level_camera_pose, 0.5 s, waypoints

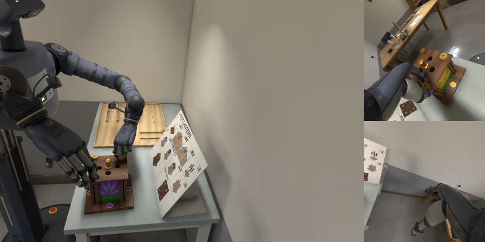R -212 400 417, 0 100 0, 96 0 -27, 96, tips 15 -12 123, 21 106 124, 4 106 125, -13 107 122, -28 104 102. L -182 648 795, 0 100 0, 26 0 97, 19, tips 19 -30 124, 23 -63 125, 7 -64 125, -10 -42 57, -22 -42 51. Base. Camera 817, 6 50 86, 99 -11 0
R447600354500600500596500473096t500500500i500500500m500500500r500500500l500500500 L454662449500600500526500597019t500500500i500500500m500500500r500500500l500500500 B500500500

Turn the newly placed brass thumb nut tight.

L455662448500600500528500596028t498504499i500496500m500495500l501500500
